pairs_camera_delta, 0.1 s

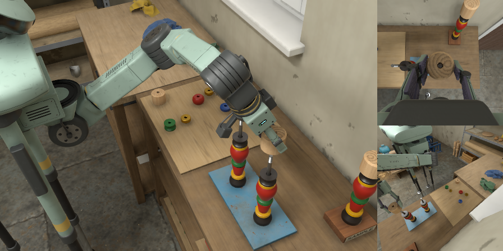R 192 27 839, 51 48 71, 38 61 -69, 54. Base. Camera 953, -6 -73 -68

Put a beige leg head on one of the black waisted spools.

position x=+1 y=+15 z=+14 rotation rx=+0.0 ry=-0.1 rz=+0.0 grip=-8 | base forward=+0 left=+0 turn_left=+0.0
